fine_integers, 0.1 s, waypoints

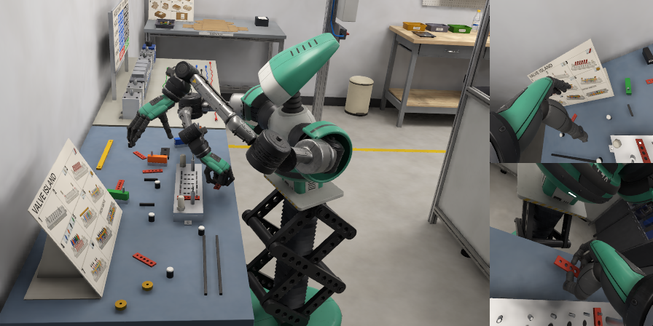R 300 -43 41, -1 -1 -100, -80 60 0, 7, tips 17 31 106, 18 62 107, 6 45 63, -10 42 56, -22 41 51. L 569 54 302, 0 0 -100, -100 0 0, 96, tips 15 12 123, 21 -106 124, 4 -106 125, -13 -107 122, -28 -104 102. Base. Camera 925 1389 897, -40 -80 -44, -91 42 7
30022,-4254,4097,14072,-27985,25,749,1745,3112,10627,1801,6203,10742,642,4517,6255,-1004,4210,5610,-2181,4144,5131,56893,5420,30217,22213,-22208,5,9600,1508,1199,12309,2107,-10567,12423,401,-10621,12529,-1251,-10688,12155,-2812,-10439,10221,0,0,0

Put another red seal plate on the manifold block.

33877,-4079,6201,8124,-30305,17,0,1786,3477,10353,1898,5614,10451,646,4440,6331,-1050,4161,5656,-2098,4009,5255,56879,5408,30205,22219,-22209,16,9600,1508,1199,12309,2107,-10567,12423,401,-10621,12529,-1251,-10688,12155,-2812,-10439,10221,0,0,0
